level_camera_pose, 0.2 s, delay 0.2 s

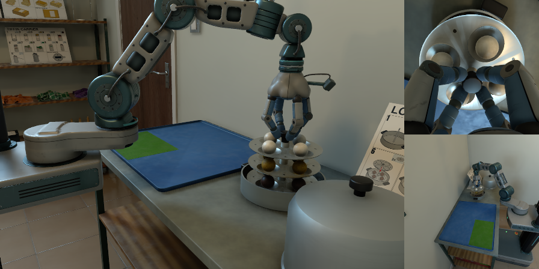R 223 247 837, 0 100 0, -98 0 -21, 25, tips 0 -22 156, 23 0 156, 0 22 157, -21 0 157. Base. Camera 1243, 0 29 96, 100 -1 0
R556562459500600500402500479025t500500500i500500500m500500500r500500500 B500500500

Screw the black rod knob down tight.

R556562459500600500402500480049t500486500i514500500m500514500r484500499
